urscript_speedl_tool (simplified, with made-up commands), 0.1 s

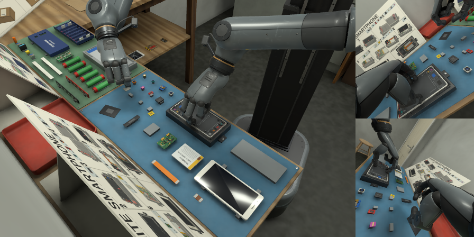R -158 529 609, 9 94 -33, 26 -34 -90, 6, tips 17 30 107, 25 62 109, 6 44 75, -13 40 67. L 51 563 534, -1 100 -1, 71 1 71, 37, tips 16 -20 123, 26 -74 125, 6 -74 124, -13 -41 67. Camera 604, 0 74 67, 100 1 0

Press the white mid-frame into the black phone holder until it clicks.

right: speedl(in_tool([-0.001, -0.001, 0.000, 0.00, 0.00, 0.00]), a=5)
right: rq_move(238)
right: set_thumb([0.000, 0.000, 0.000])
right: set_index([0.000, 0.000, 0.000])
right: set_middle([0.000, 0.000, 0.000])
right: set_ring([0.000, 0.000, 0.000])
left: speedl(in_tool([-0.065, -0.034, -0.094, 0.06, 0.05, 0.31]), a=5)
left: rq_move(106)
left: set_thumb([0.001, 0.066, 0.001])
left: set_index([0.005, -0.041, 0.000])
left: set_middle([0.000, -0.066, -0.003])
left: set_ring([0.000, 0.000, 0.000])
